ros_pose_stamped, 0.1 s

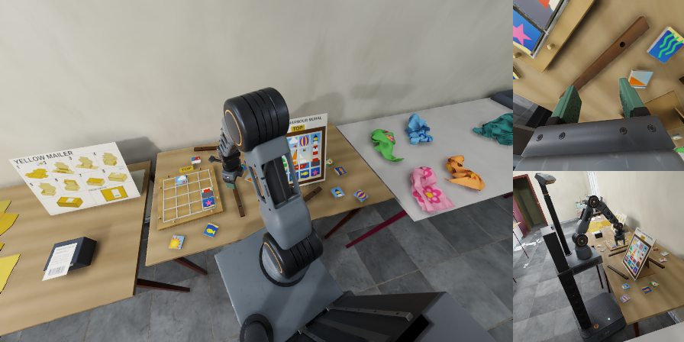R 445 7 100, 1 0 -100, 71 -70 0, 62. Base. Camera 5 131 753, 53 -29 -80, -48 -88 0
pose: {position: {x: 0.4449, y: 0.0072, z: 0.0996}, orientation: {x: 0.922, y: 0.387, z: 0.003, w: 0.002}}
gripper: {position: 0.0623}
base: {forward: 0.0000, left: 0.0000, turn_left: 0.000}

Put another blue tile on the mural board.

pose: {position: {x: 0.3995, y: -0.0441, z: 0.1025}, orientation: {x: 0.941, y: 0.338, z: -0.003, w: 0.001}}
base: {forward: 0.0001, left: 0.0000, turn_left: 0.000}
